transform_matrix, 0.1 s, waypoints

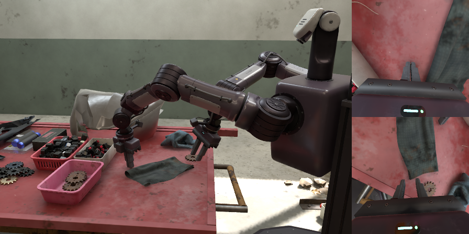R 421 168 64, 31 23 -92, 95 -11 29, 28. L 607 361 13, 3 -14 -99, -98 -19 0, 2. Camera -409 958 587, 73 -61 -30, -64 -77 0
right matrix: 0.036 0.949 0.314 0.421 0.966 -0.114 0.234 0.168 0.257 0.295 -0.920 0.064; gripper: 0.028
left matrix: 0.186 -0.982 0.027 0.607 -0.973 -0.188 -0.137 0.361 0.140 -0.001 -0.990 0.013; gripper: 0.002

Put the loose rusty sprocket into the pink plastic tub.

right matrix: 0.033 0.948 0.316 0.421 0.963 -0.115 0.245 0.169 0.268 0.297 -0.917 0.064
left matrix: 0.455 -0.888 0.064 0.604 -0.879 -0.459 -0.125 0.360 0.141 0.001 -0.990 0.012; gripper: 0.000
